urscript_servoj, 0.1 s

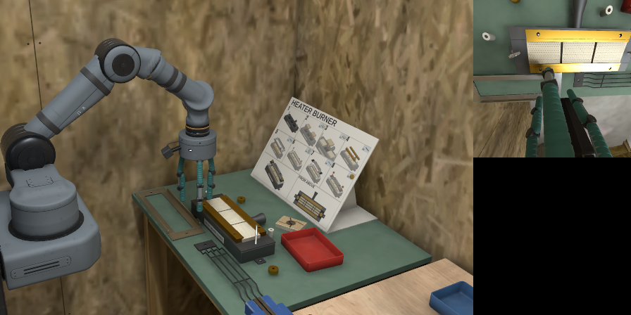R joints -89 90 42 85 -16 61 -60, 487 153 91, 0 0 -100, 68 -74 0, 71. Torso joints 796. Base. Camera -110 -1090 826, 46 79 -40, 87 -49 3
servoj([-1.5571, 1.5681, 0.7412, 1.4888, -0.2852, 1.0664, -1.0406])
rq_move(113)
set_torso([0.796])
set_base([0.000, 0.000, 0.0000])

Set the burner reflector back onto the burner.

servoj([-1.6575, 1.5552, 0.7484, 1.5385, -0.2659, 1.0017, -1.0766])
rq_move(42)
set_base([0.000, 0.000, -0.0001])
